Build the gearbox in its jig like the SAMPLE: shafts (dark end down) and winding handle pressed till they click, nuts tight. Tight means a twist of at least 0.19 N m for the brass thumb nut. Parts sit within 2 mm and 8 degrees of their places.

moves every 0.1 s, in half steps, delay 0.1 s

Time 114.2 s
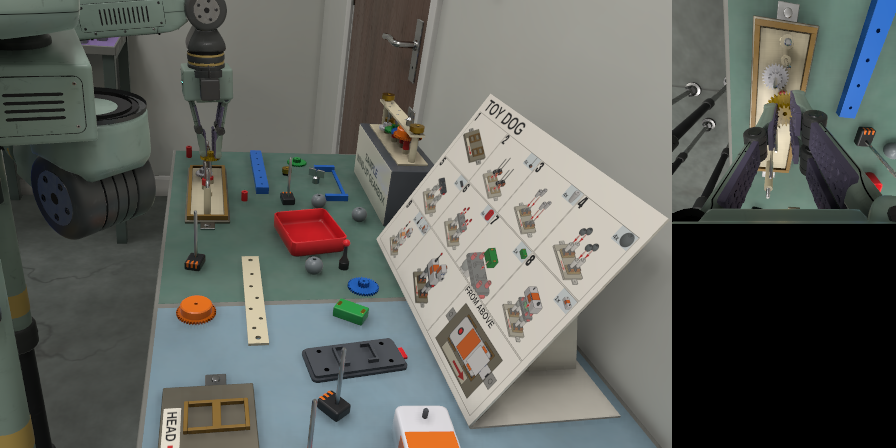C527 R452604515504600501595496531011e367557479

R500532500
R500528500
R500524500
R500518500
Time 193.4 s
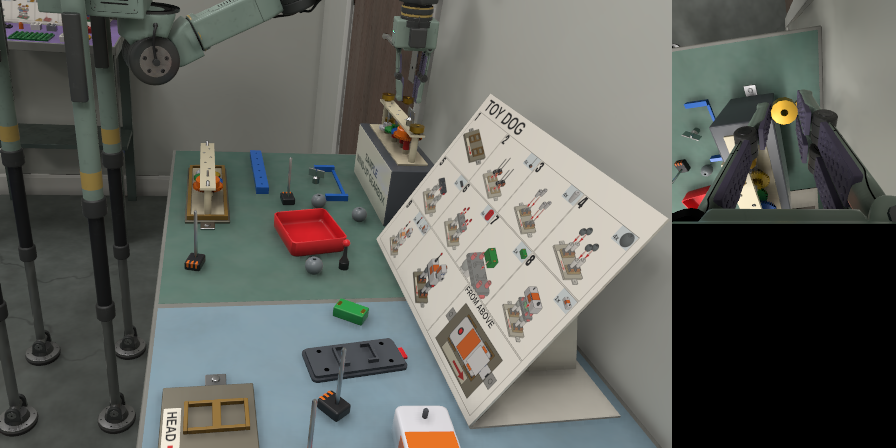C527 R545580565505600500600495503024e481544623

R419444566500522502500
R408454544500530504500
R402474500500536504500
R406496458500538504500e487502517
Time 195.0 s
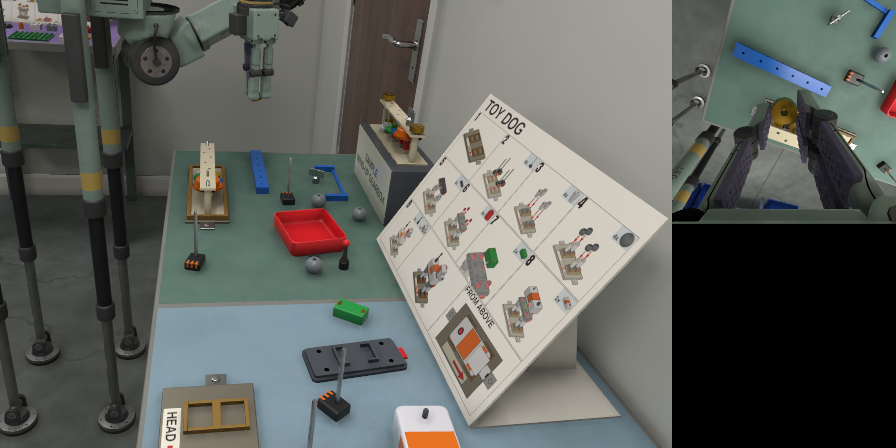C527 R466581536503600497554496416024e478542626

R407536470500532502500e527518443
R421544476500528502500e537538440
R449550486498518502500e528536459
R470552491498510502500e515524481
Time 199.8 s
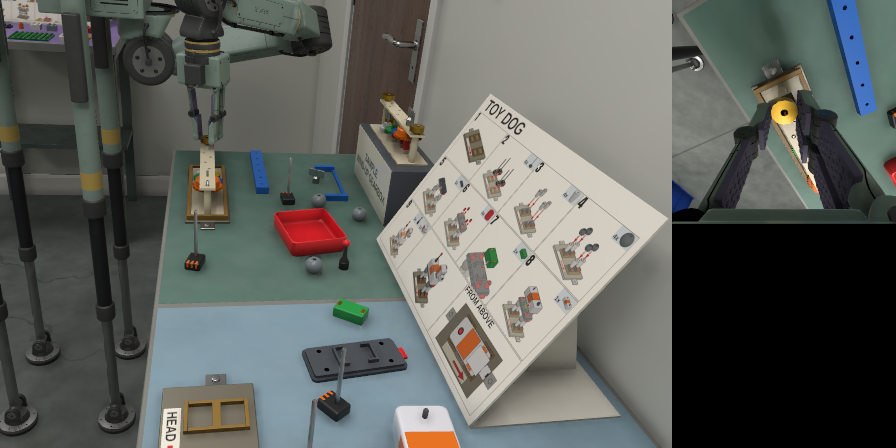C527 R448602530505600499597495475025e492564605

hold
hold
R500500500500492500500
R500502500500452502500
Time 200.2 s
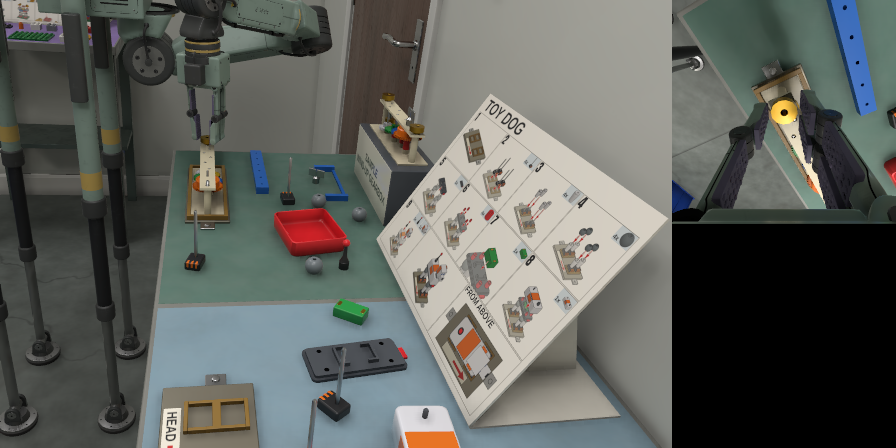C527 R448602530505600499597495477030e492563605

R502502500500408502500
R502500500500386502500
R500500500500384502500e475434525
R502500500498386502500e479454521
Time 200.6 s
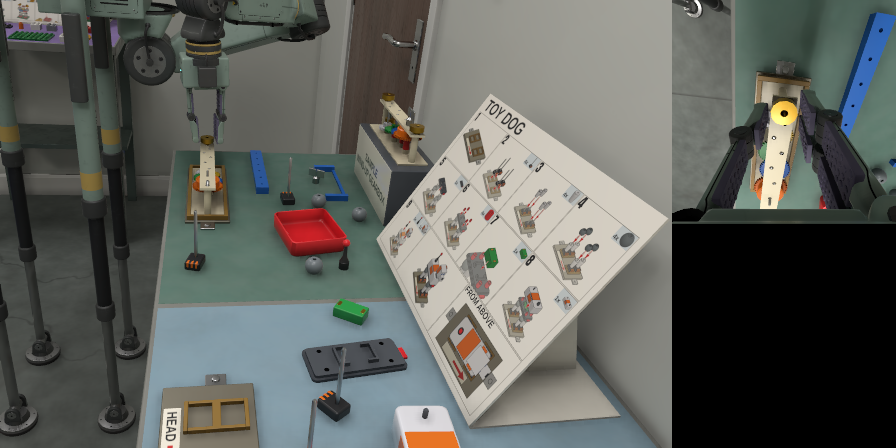C527 R448602530503600502586497551030e488551608

R502500500496386502500e489480516
R500500500496386502500e500502510
R500500500496386502500e504510506
R500500500498384500500e500500506
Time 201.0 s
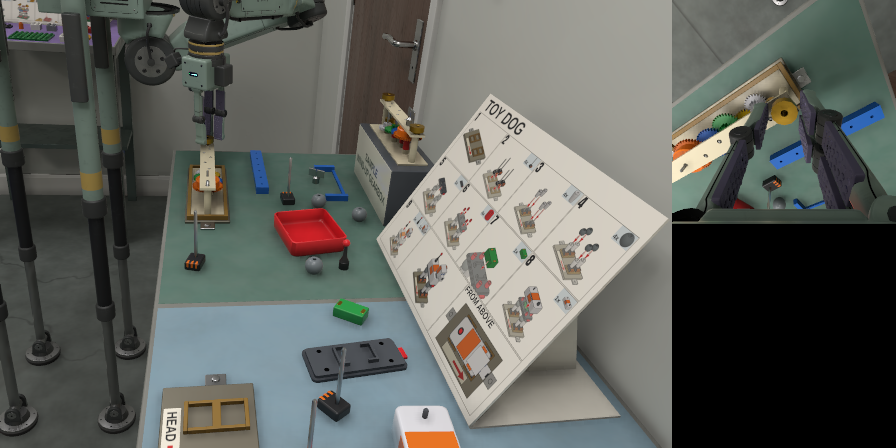C527 R448602530500600501516499599030e487550611

R500500500498386500500e498498504
R500500500498384500500e502506502
R502500500500386500500e502502502
R500500500500384500500e498494502
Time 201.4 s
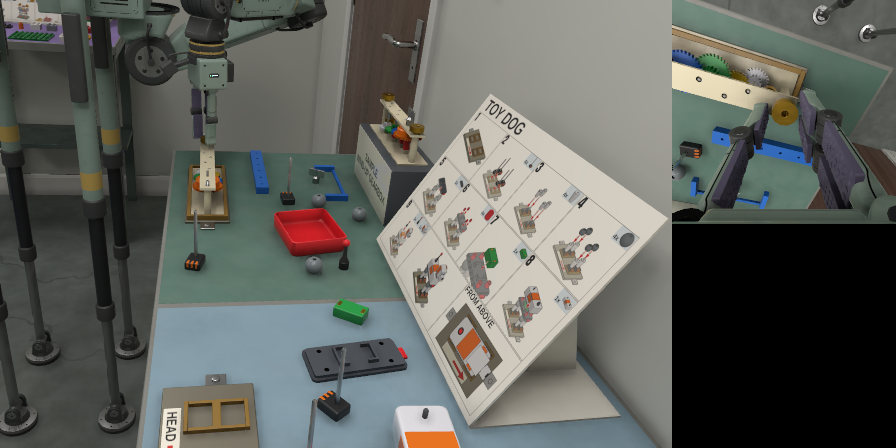C527 R448602530500600500435500576030e486550611

R500500500500386500500e500500502
R500500502500384500500e500500502
R500500500500382500500e502504500
R500500500500386500500e502504500
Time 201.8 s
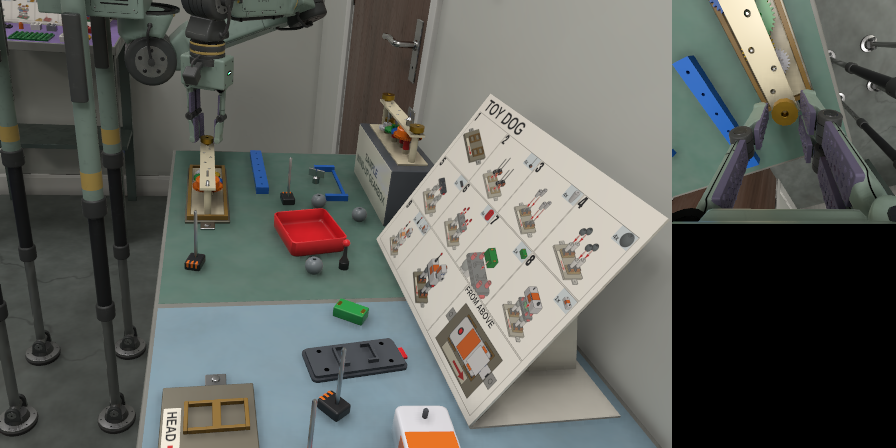C527 R448602530500600500400500500030e486549611

R500500500498386500500e502506500
R500500500500386500500e502502500
R500500500500386500500e498494500
R500500500500382500500e498498498
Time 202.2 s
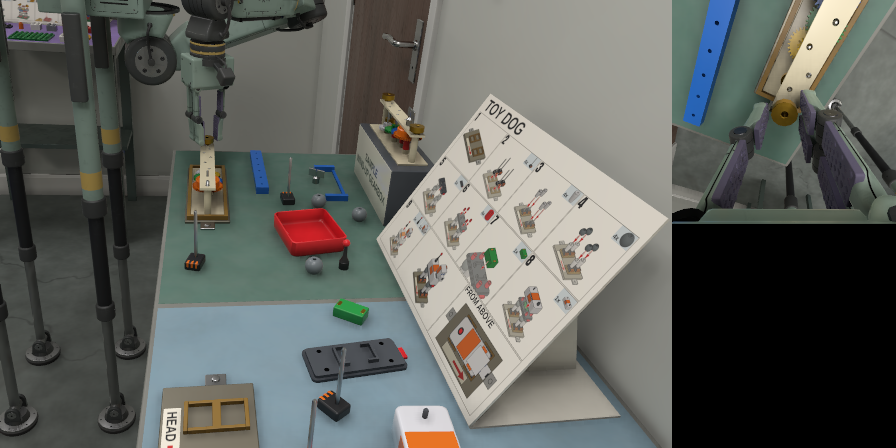C527 R448602530500600500435500424030e486550612

R500500502500384500500e500504500
R500500500500386500500e498496502
R500500500500384500500e498494500
R498500500500386500500e492482506
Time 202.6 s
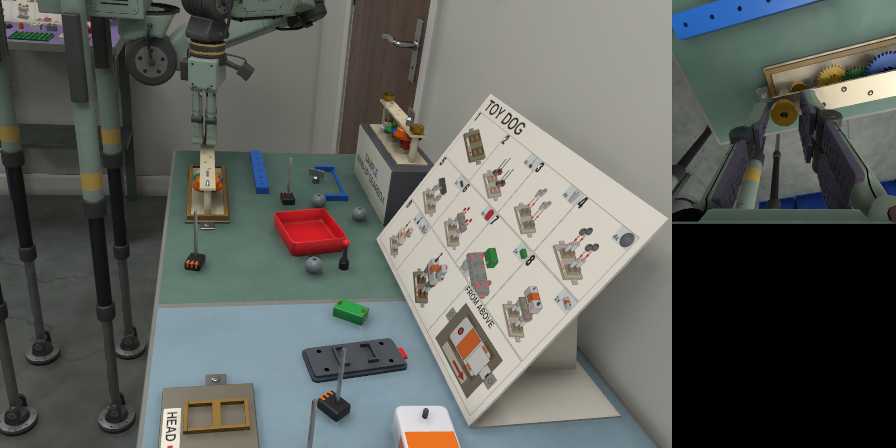C527 R448602530500600500516500401030e486549612

R500500500500392500470e494488504
R500500500500432500500e498498500
R500500500500476500500
hold
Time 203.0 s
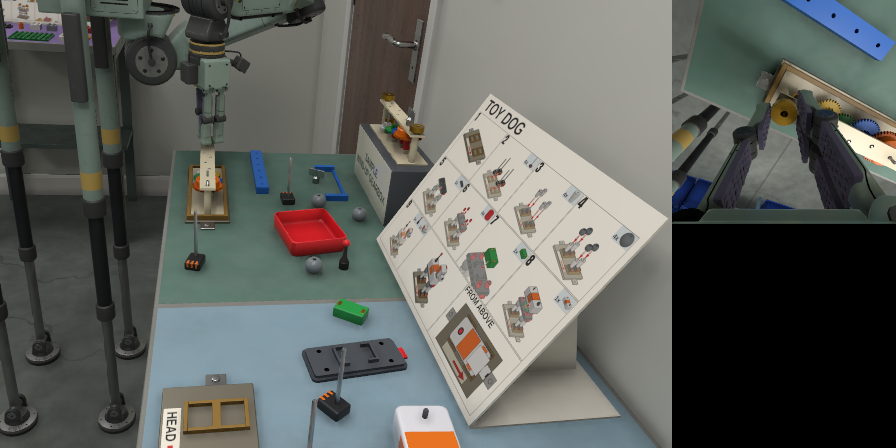C527 R448602530500600500563500422025e485547612

hold
hold
hold
hold
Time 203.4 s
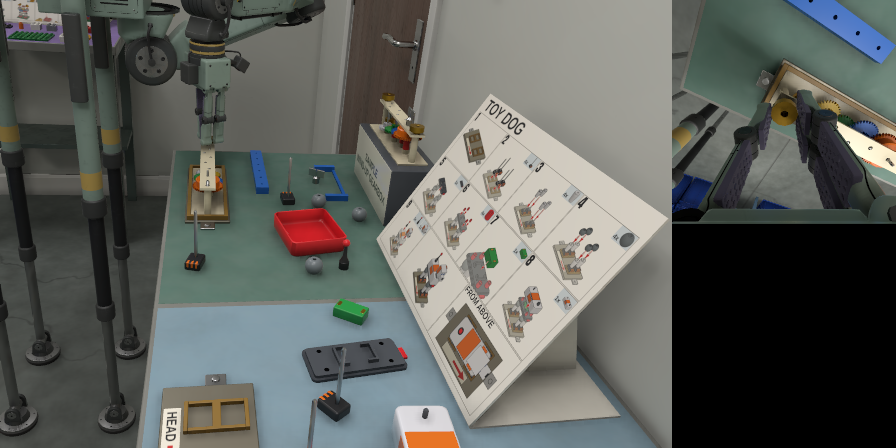C527 R448602530500600500563500422024e485547612

R500500500500508500500
R500500500500550500500
R500500500500594500500e527558479
R500500500500616500500
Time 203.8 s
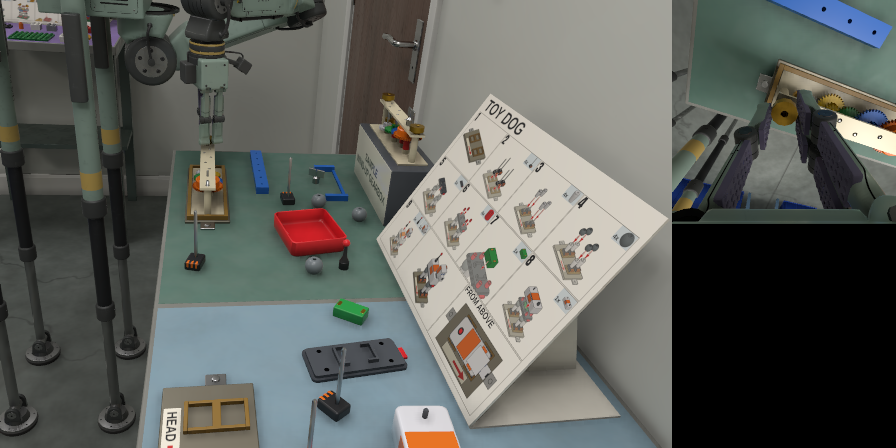C527 R448602530500600500531500405024e488553610

R500500500500618500500e515536485
R500500500500620500500e502510492
R500500500500620500500e502508496
R500500500500618500500e500500500
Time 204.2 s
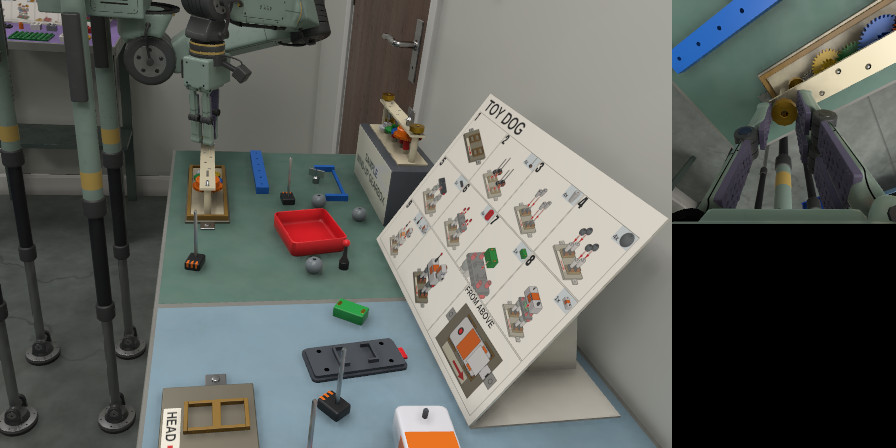C527 R448602530500600500445500416024e490559608

R500500498500616500500e498492502
R500500498500618500500e500500498
R500500500500620500500e500502498
R500500500500618500500e498496500
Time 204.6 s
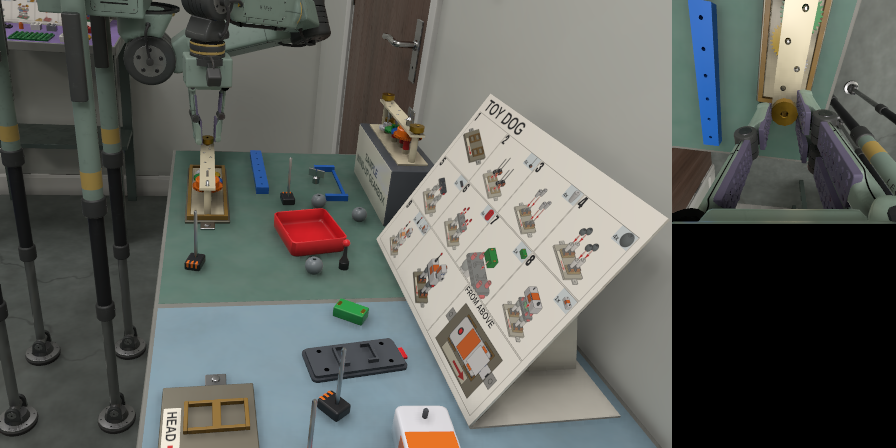C527 R448602530500600500401500489024e490559608

R500500500500620500500e498498498
R500500500500618500500e500504496
R500500500500618500500e498496500
R500500500500618498500e498494500
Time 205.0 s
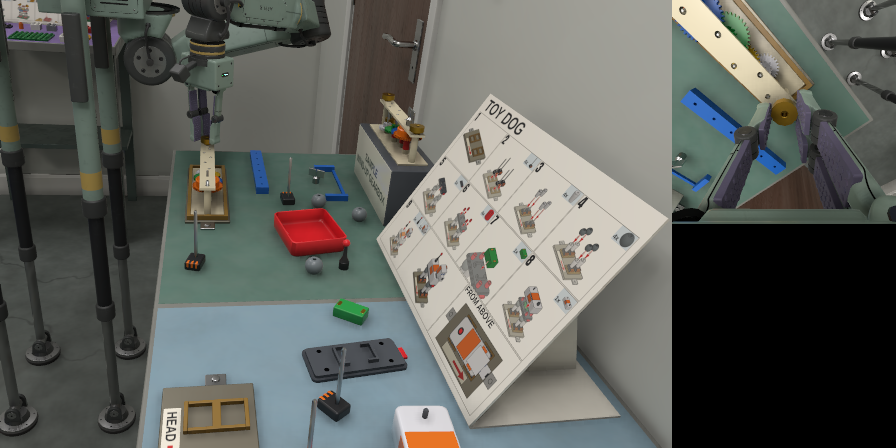C527 R448602530500600500421500562024e490559608

R500500500500620498500e502504498
R500500500500618500500e500502498
R500500500500620500500e498496502
R500500500500620500500e500502498
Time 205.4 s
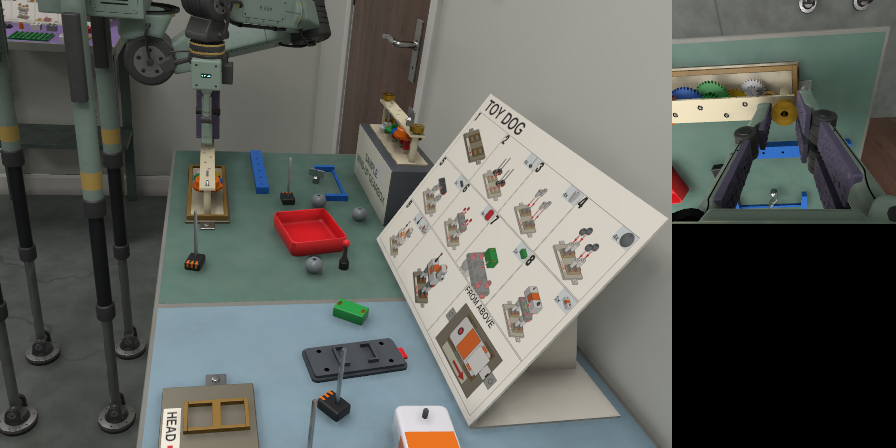C527 R448602530500600500510500599024e490559608

R500500500500618500500e500502498
R500500500500618500500e498494502
R500500500500618500500e498496500
R500500500500618500500e500502498
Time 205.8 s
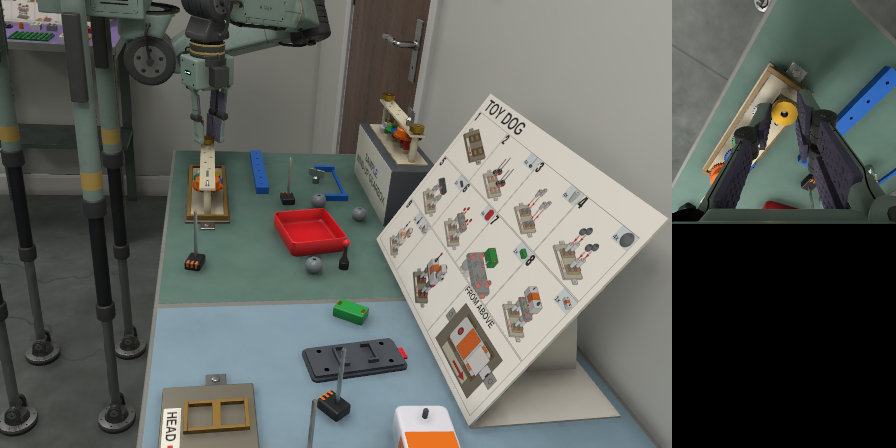C527 R448602530500600500577500564024e490559608

R500500500500622500500
R500500500500620500500
R500500500500612500500e513550473
R500500500500566498500
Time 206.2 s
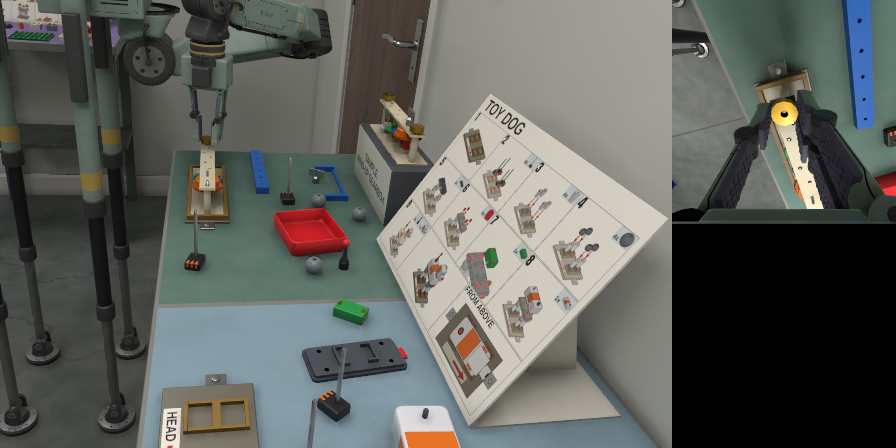C527 R448602530500600500596500471024e493567604

R500500500500524498500
hold
R500500500500500500500
R500500500500500500510
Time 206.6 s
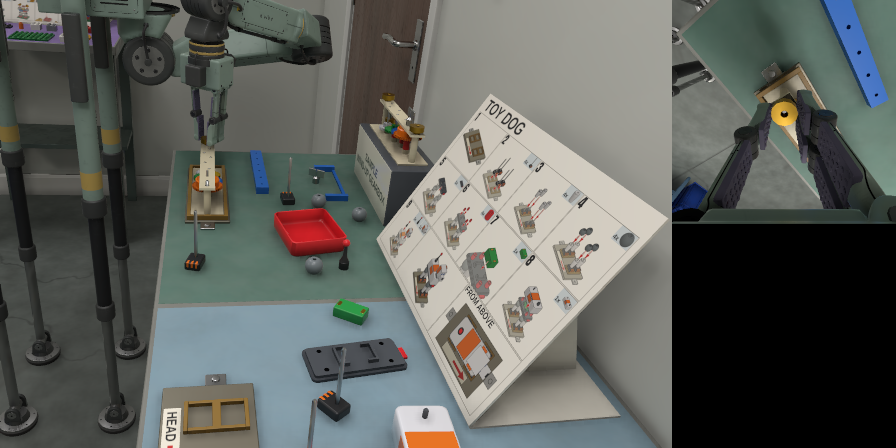C527 R448602530500600500592500461024e493568604

R500500500500500500506
hold
hold
R500500500500492500500
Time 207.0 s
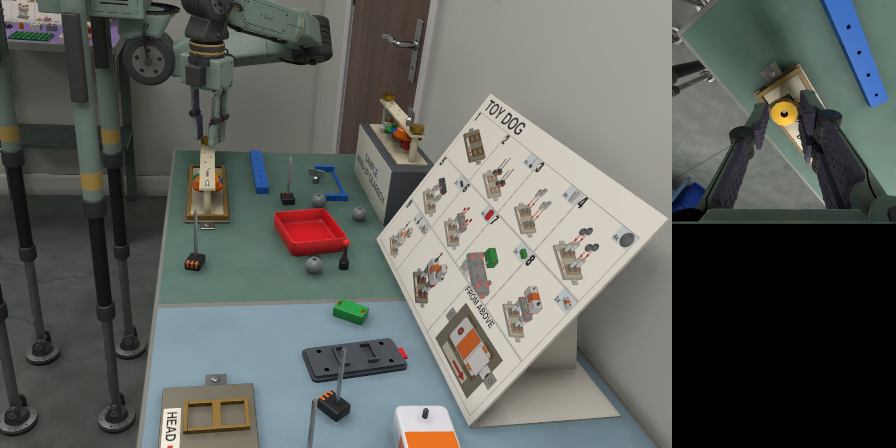C527 R448602530500600500592500461030e493568604

R500500500500454500500
R500500500500414500500
R500500500500394500500
R500498500500390500500
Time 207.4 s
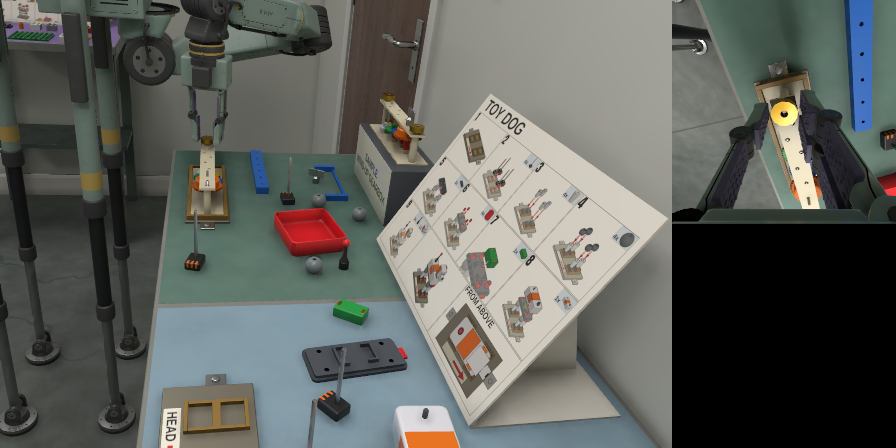C527 R448602530500600500600500504030e492563606

R500498498498390500500
R500500500498392500500
R500500500500390500500e485466513
R500500500500392500500e498494502
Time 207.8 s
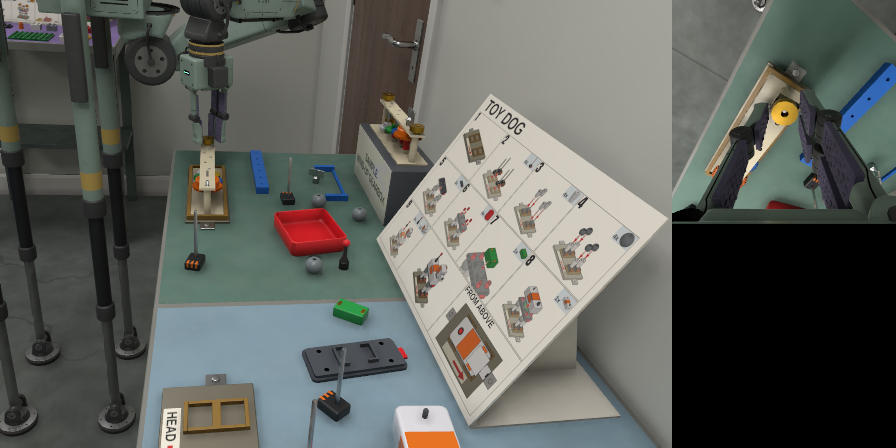C527 R448602530501600500556499583030e486550611

R500500500498392500500e498496504
R500500500498390500500e498498504
R500500500500390500500e504506500
R502500500500388500500e504506500
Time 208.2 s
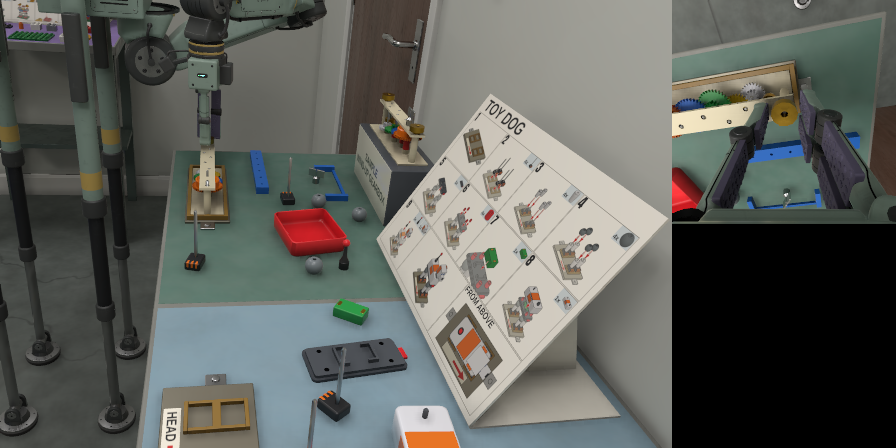C527 R448602530501600500488500599030e486549611

R502500500500390500500e502502502
R500500500500388500500e500500502
R500500500498388500500e498498502
R500500500498392500500e500500502
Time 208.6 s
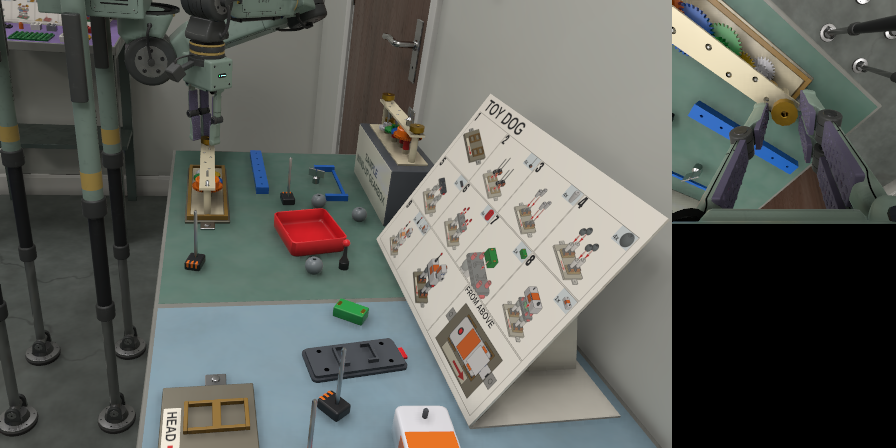C527 R448602530500600500413500549030e486550611

R500500500500390500500e500500500
R500500500500388500500e498498500
R500500500500388500500e500500500
R500500500500392500500e504506498
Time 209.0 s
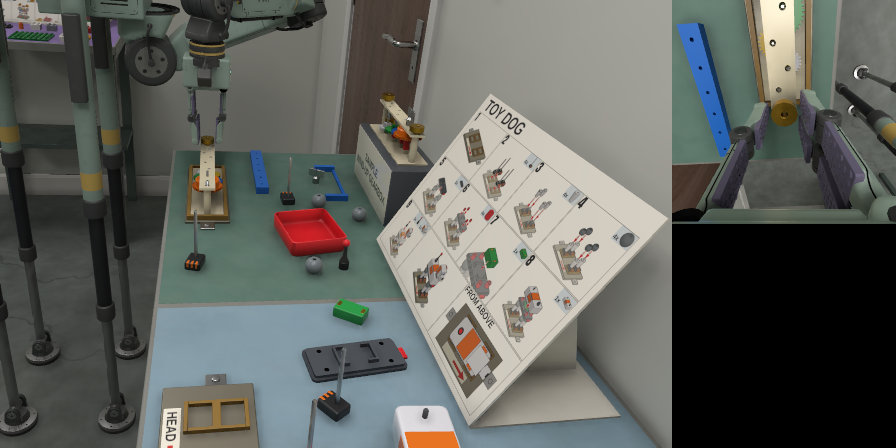C527 R448602530500600500405500469030e486550611

R500500500500392500500e500498502
R500500502500392500500e498496504
R500500502500390500500e502504500
R500500500500388500500e498496500
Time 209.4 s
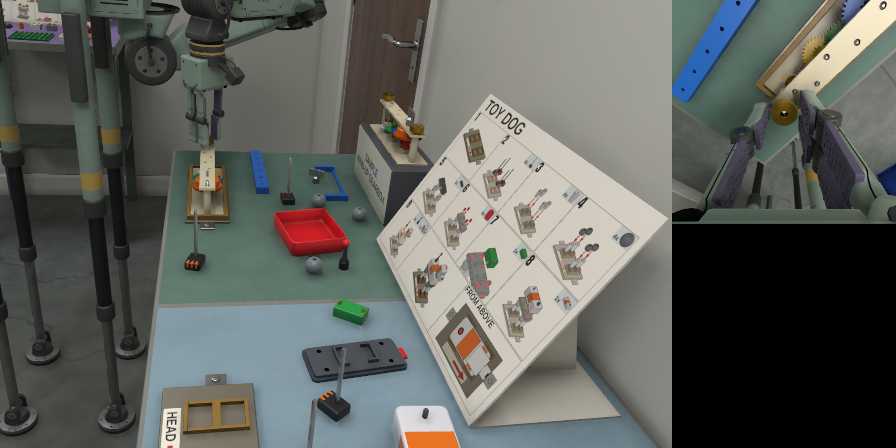C527 R448602530500600500458500409030e486550612

R500500500500390500500e498496502
R500500500500392500500e502504498
R500500500500390500500e494488504
R498500500500396500470
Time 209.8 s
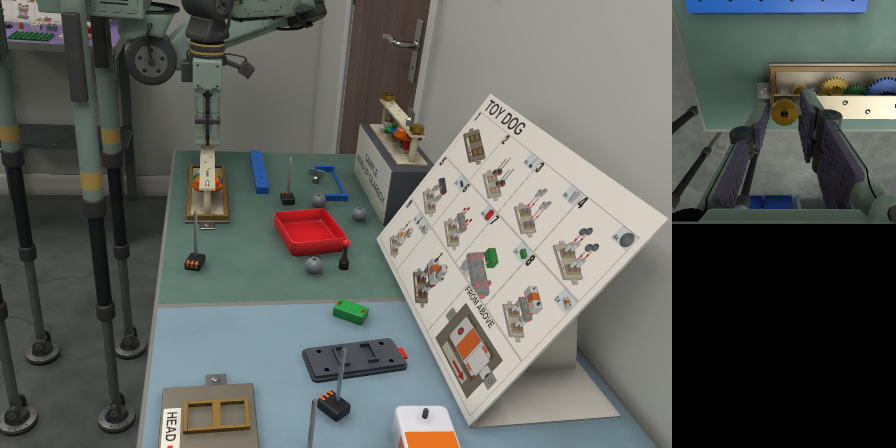C527 R448602530500600500538500408030e486548612

R498500500500434498500
hold
hold
hold
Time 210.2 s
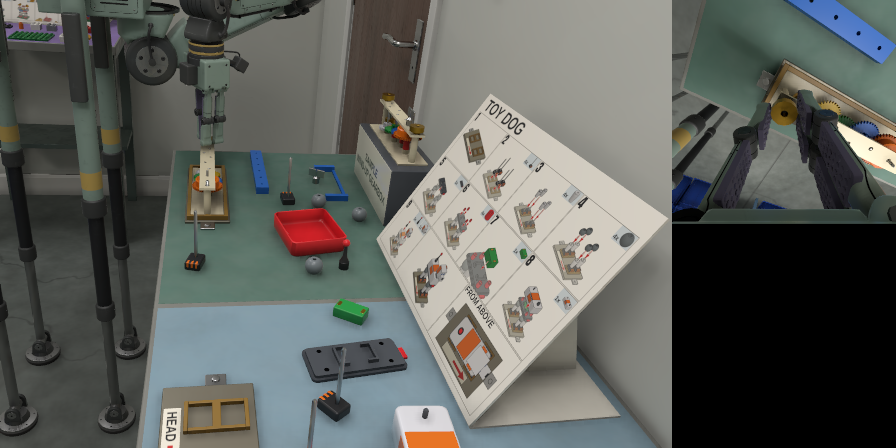C527 R448602530501600501563500422024e483543613

hold
hold
hold
R500500500500508500500
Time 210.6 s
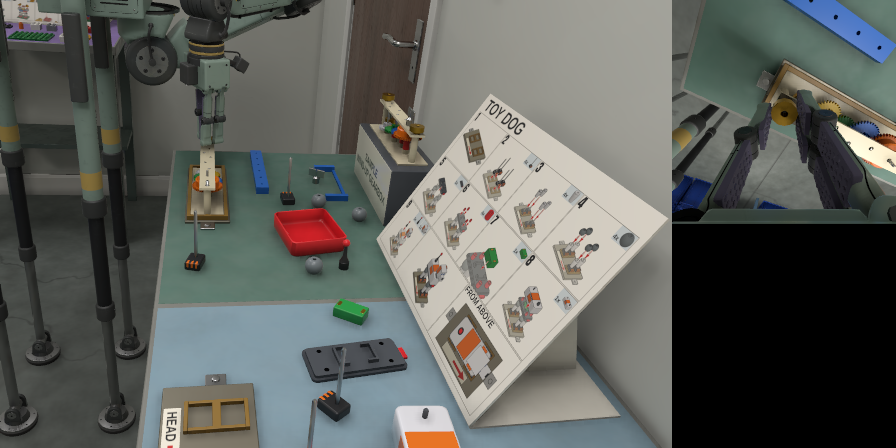C527 R448602530501600501563500422024e483543613

R500500500500548500500e520536493
R500500500500594500500
R500500498500616502500
R500500498500618500500e529568475
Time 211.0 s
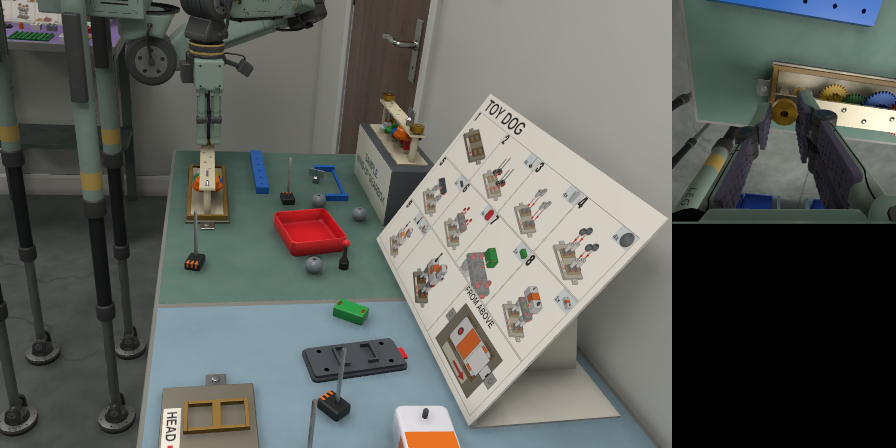C527 R448602530500600500509500400024e488553610

R500500500500616500500e517542483
R502500500500618500500e506520492
R500500500500620500500e502508498
R500500500500618500500e496494498
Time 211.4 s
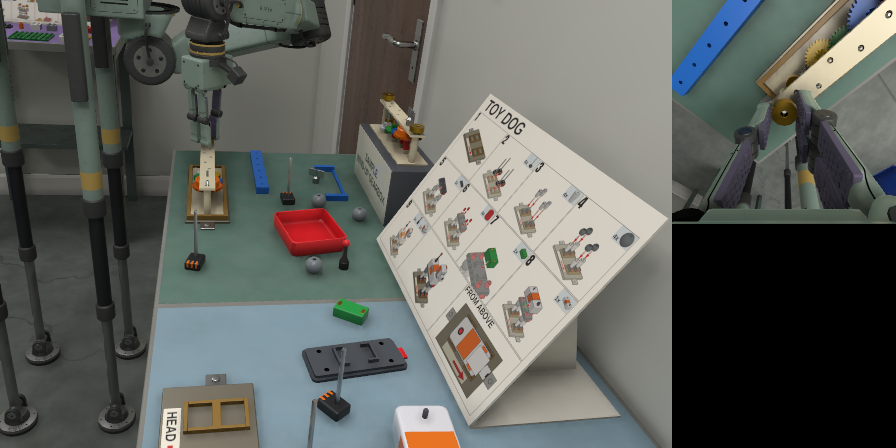C527 R448602530500600500429500430024e490560608

R500500498500618500500e498494500
R500500500500620500500e500502498
R500500500500618500500e498498498
R500500500500620500500e496492500
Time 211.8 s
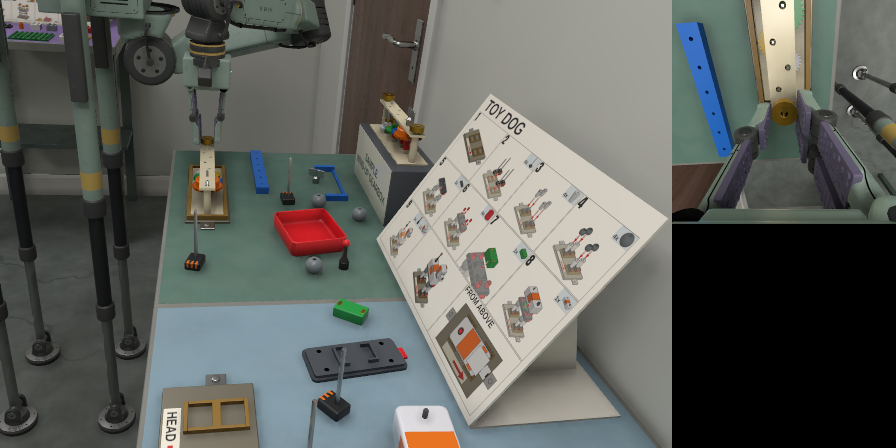C527 R448602530500600500400500501024e490560608

R500500498500616500500e500500496
R500500498500620498500e500500496
R500500500500620498500e498494500
R500500500500620500500e500500500
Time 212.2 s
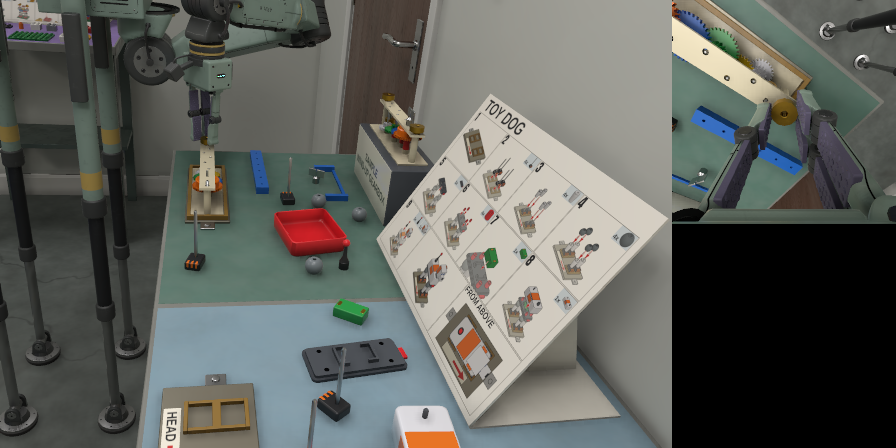C527 R448602530500600500437500578024e490559608

R500500500500618500500e500502498
R500500500500620500500e498496500
R500500500500620500500e498496500
R500500500500618500500e500502498
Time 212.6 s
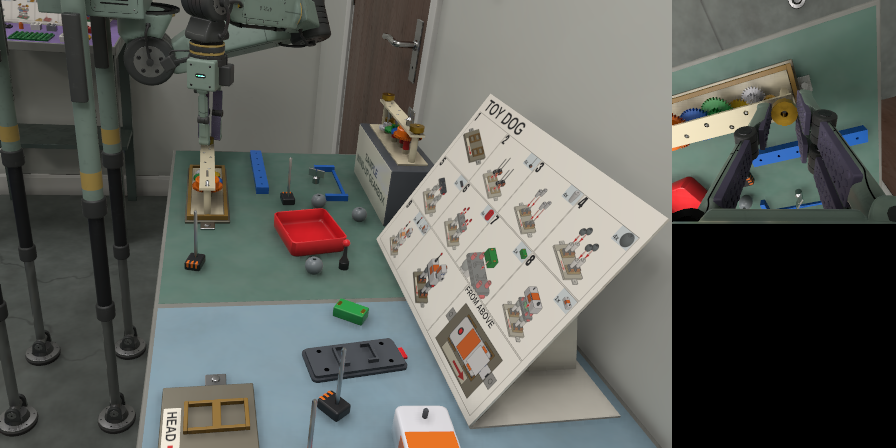C527 R448602530500600500532500595024e490559608

R500500500500618500500e498498498
R500500500500616500500e498494500
R500500500500618500500e502506496
R500500500500620500500e502506496
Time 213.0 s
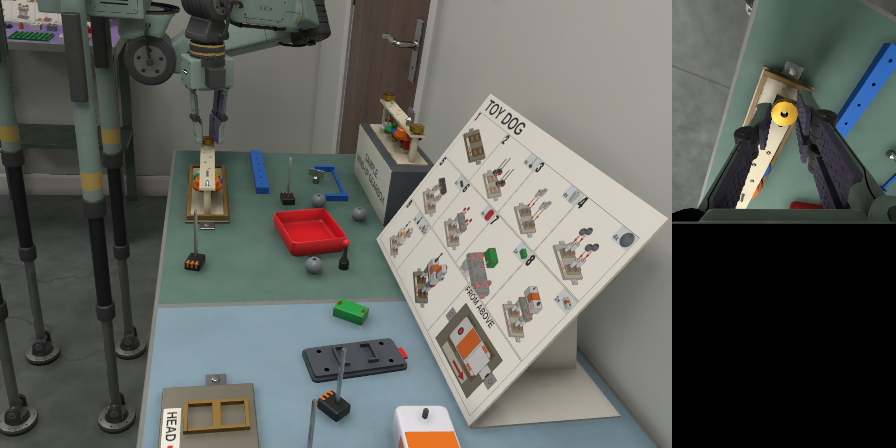C527 R448603530500600500594500535024e490559608

R500500500500620500500e505518488
R500500500500610500500
R500500500500570500500
R500500500500526500500
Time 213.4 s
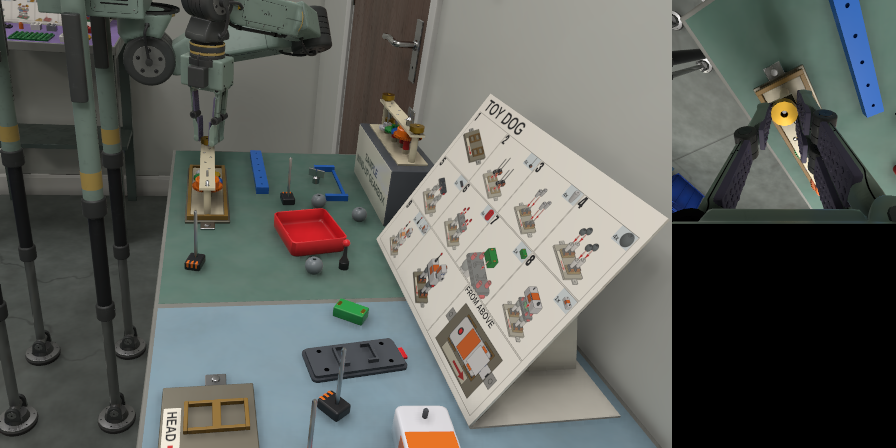C527 R448603530500600500593500463024e492565605

hold
hold
R500500500500500500510
R500500500500500500506
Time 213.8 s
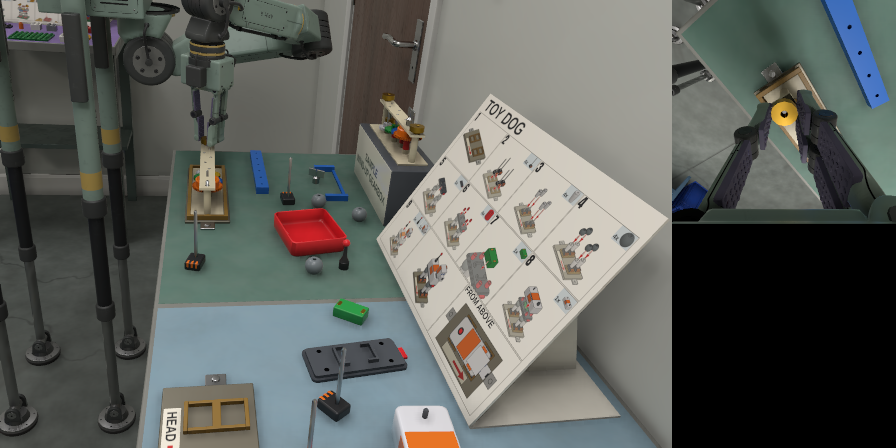C527 R448603530500600500592500461025e492566605

hold
hold
R500500500500492500500
R500500500500454500500
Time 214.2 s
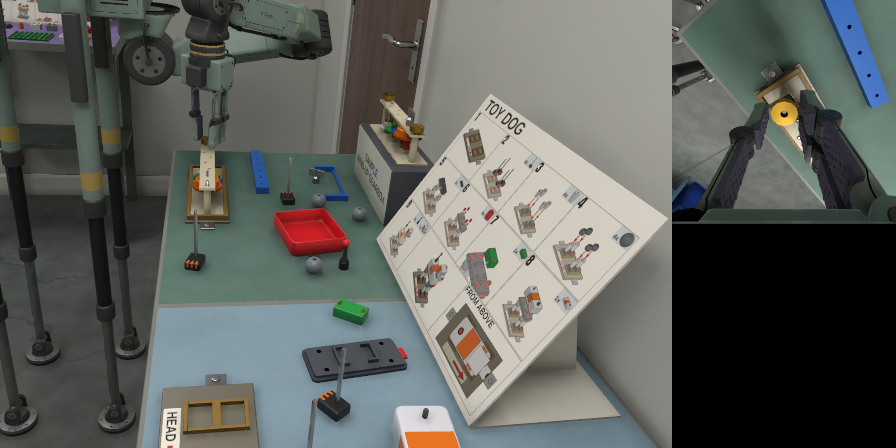C527 R448603530500600500592500462030e492566605

R500500500500412500500
R500498500500392498500e479436525
R500500500500390500500
R500500500500390500500
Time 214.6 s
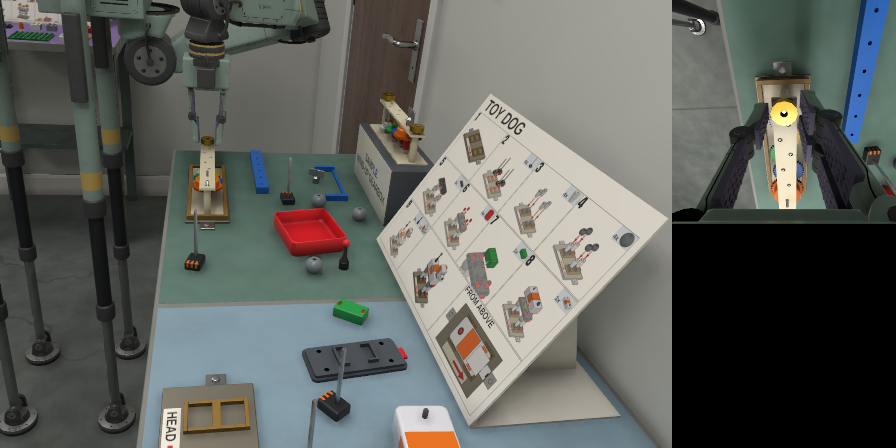C527 R448603530500600500594500535030e488554610

R500500498498390500500e487472511
R500498498498388500500e498494504
R500500500500390500500e500498502
R500500500500390500500e502502502
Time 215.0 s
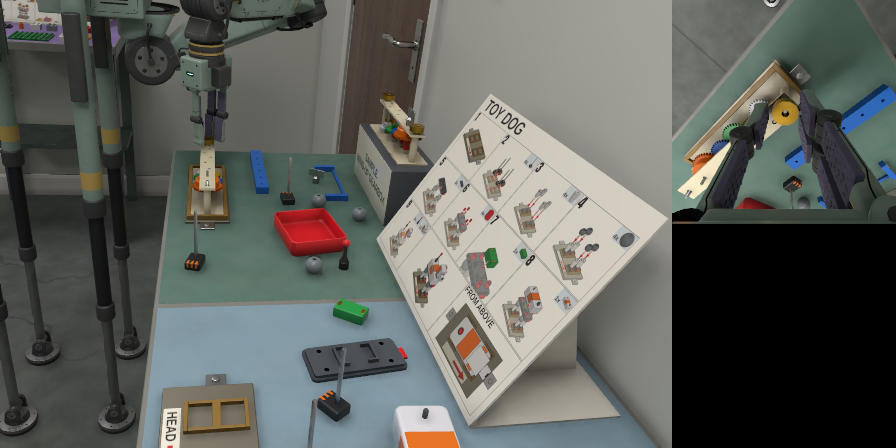C527 R448602530500600500547500588030e486550611

R500500500498392500500e504510498
R502500500498392500500e500500502
R500500500500392500500e498496502
R500500500500390500500e502506498
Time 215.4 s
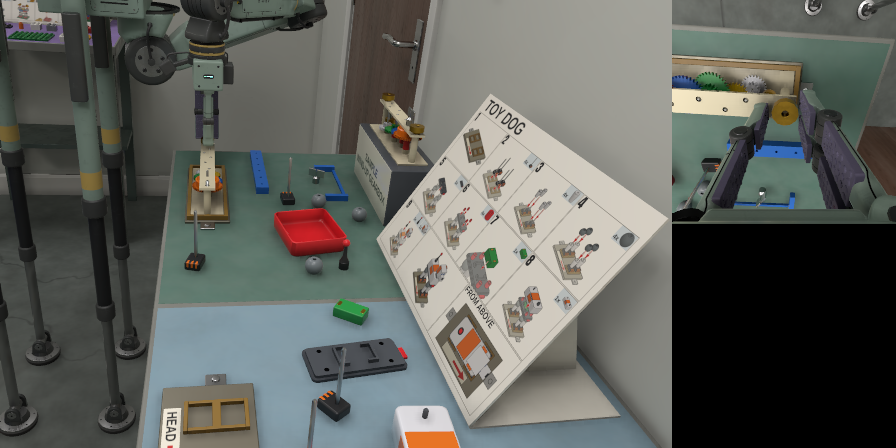C527 R448602530501600500457500590030e486549611

R500500500500390500500e500498502
R500500500500390500500e498492504
R500500500500388500500e502502502
R500500500498390500500e506512500
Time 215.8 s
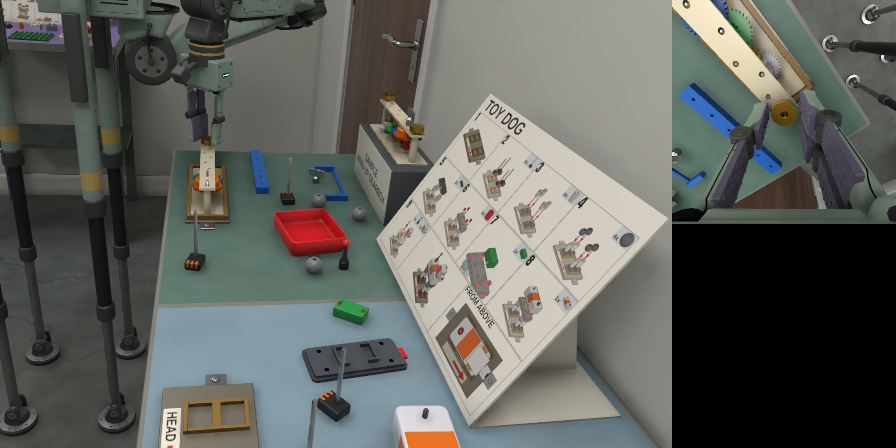C527 R448602530500600500404500529030e486549611

R500500500498390500500e500500504
R500500502500390500500e498498502
R500500502500390500500e502506498
R500500500500388500500e498494502
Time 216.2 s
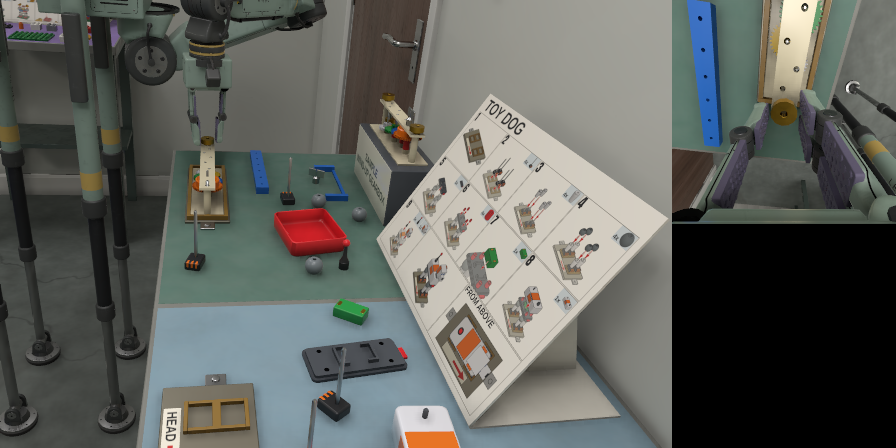C527 R448602530500600500413500450030e487550612

R500500500500388500500e498494502
R500500500500390500500e502504498
R500500500500390500500e502504498
R500500500500390500500e502502502
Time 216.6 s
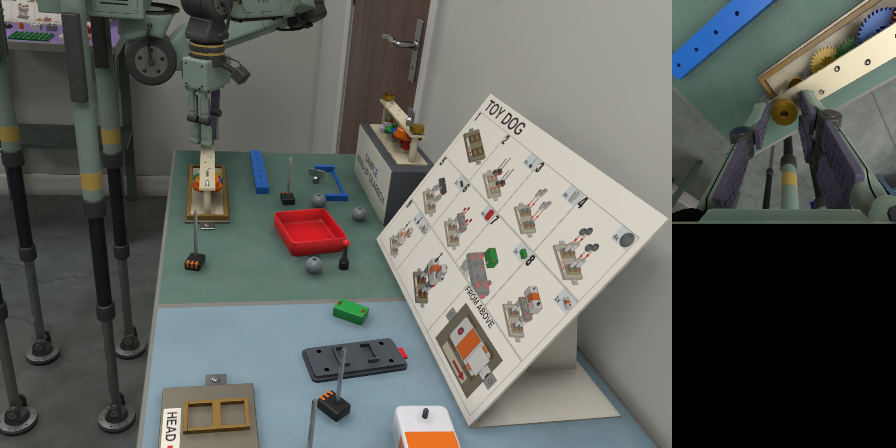C527 R448603530500600500480500402030e486550612

R500500500500390500500e500500500
R500500500500390500500e494488504
R498500500500398500470
R500500500500436500500e486472509
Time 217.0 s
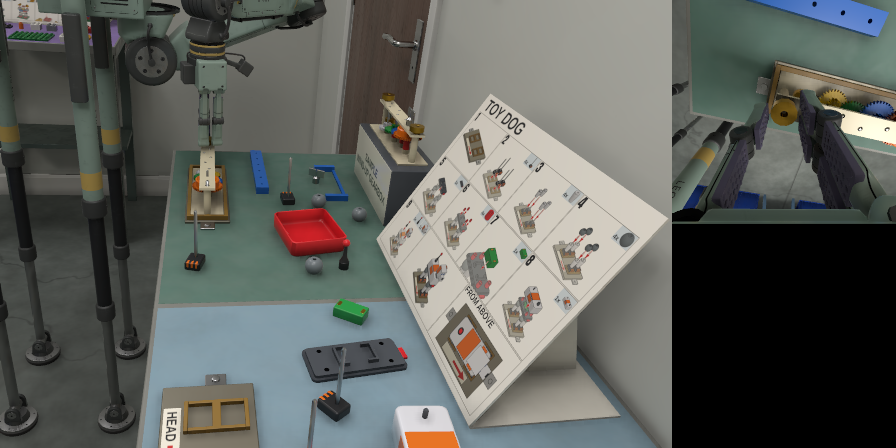C527 R448603530500600500556500417030e484546613

R500500500
hold
hold
hold
